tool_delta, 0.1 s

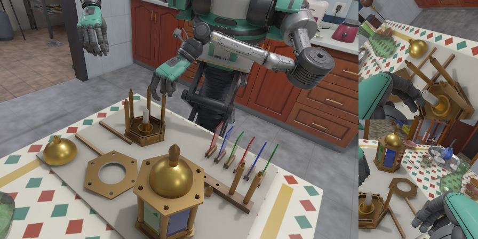R -226 270 721, 25 96 -9, 3 -10 -99, 30, tips 15 24 124, 21 69 126, 4 69 125, -12 70 122, -28 72 109. L -15 364 619, -3 100 -1, 83 3 56, 32, tips 15 -23 124, 23 -70 125, 6 -70 125, -10 -40 65, -21 -39 59. Base. Camera 515, 6 60 80, 99 -10 0

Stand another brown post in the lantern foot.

R500500500500500500499t500501500i500500500m500500500r500500500 L499500468500500500501t500500500i500500500m500500500l500500500 B500500500
